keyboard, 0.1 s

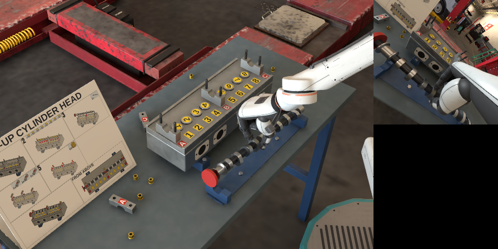R 214 1087 1082, 15 99 3, -74 9 66, 5, tips 22 47 176, 23 83 178, 10 64 89, -14 62 79, -32 59 72. Base. Camera 1178, 0 68 73, 100 0 0

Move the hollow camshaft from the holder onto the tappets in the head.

> r9 x5
